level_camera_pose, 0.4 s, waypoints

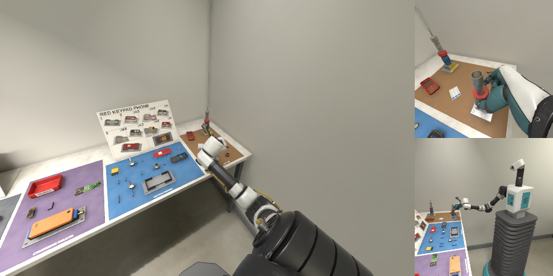R 42 526 639, -37 76 53, 82 0 58, 23, tips 14 20 124, 16 71 125, 7 45 63, -10 42 56, -22 42 51. Base. Head -43 35. Camera 638, 1 59 80, 100 -2 0
R511632410463576553582500558023t500500500i500500500m500500500r500500500l500500500 B500500500 E500500

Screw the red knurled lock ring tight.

R510632410504577564600500493008t502524494i503477493m500499501r500502499l501499500
